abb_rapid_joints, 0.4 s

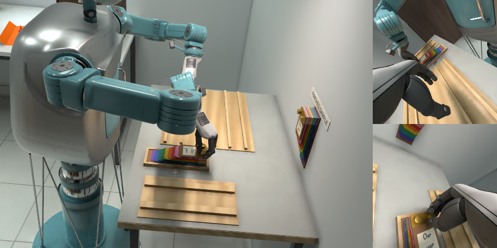R joints 101 21 -107 117 63 -105 143, 449 -122 59, -1 0 -100, 68 -73 0, 7, tips 11 35 124, 24 54 125, 7 59 125. L joints 55 56 -45 126 94 -76 -32, 375 166 98, 0 0 -100, 0 100 0, 65, tips 15 -7 124, 21 -87 125, 4 -87 125. Torso joints 272. Base. Camera 390 -1080 808, 0 83 -56, 100 5 7
T_ROB_R: MoveAbsJ [101.2,21.5,-106.5,116.8,63.0,-104.9,142.9], vmax, fine, tool0;
T_ROB_R: g_MoveTo 6.7;
T_ROB_R: Set_thumb [11.0,34.9,124.1];
T_ROB_R: Set_index [23.9,54.4,124.8];
T_ROB_R: Set_middle [6.7,59.0,124.9];
T_ROB_L: MoveAbsJ [55.1,56.3,-44.6,125.6,94.0,-76.4,-31.6], vmax, fine, tool0;
T_ROB_L: g_MoveTo 65.1;
T_ROB_L: Set_thumb [14.8,-6.6,124.4];
T_ROB_L: Set_index [21.0,-86.5,125.1];
T_ROB_L: Set_middle [4.0,-86.8,125.2];
Set_torso [271.8];
Set_base [0.0,0.0,0.0];

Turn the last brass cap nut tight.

T_ROB_R: MoveAbsJ [109.9,23.1,-116.1,122.7,59.6,-92.4,136.1], vmax, fine, tool0;
T_ROB_R: g_MoveTo 8.7;
T_ROB_R: Set_thumb [14.4,33.2,124.1];
T_ROB_R: Set_index [23.5,55.8,125.1];
T_ROB_R: Set_middle [7.0,60.2,124.7];
T_ROB_L: MoveAbsJ [55.2,56.4,-44.5,125.7,94.2,-76.4,-31.5], vmax, fine, tool0;
T_ROB_L: g_MoveTo 65.3;
T_ROB_L: Set_thumb [14.9,-6.2,124.5];
T_ROB_L: Set_index [21.0,-86.6,125.1];
T_ROB_L: Set_middle [4.2,-86.5,126.0];
Set_torso [270.8];
